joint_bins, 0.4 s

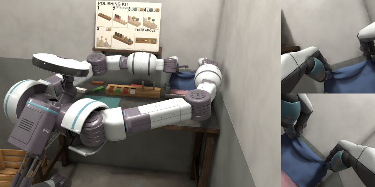R joints -36 131 83 66 106 -24 -22, 1096 -362 954, 58 9 -81, 70 45 55, 0, tips 21 54 154, 31 70 156, 6 59 154. L joints 143 -3 -94 64 29 -87 103, 1025 -194 954, 60 5 -80, -69 -47 -55, 0, tips 20 -46 154, 30 -63 155, 6 -66 153. Torso joints 166. Base. Camera -586 -866 1582, 78 46 -43, 52 -85 3

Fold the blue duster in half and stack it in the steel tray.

131 123 121 137 121 128 137 1 128 128 128 128 128 128 128 128 128 126 129 129 137 130 124 131 0 128 128 128 128 128 128 128 128 128 129 128 128 128
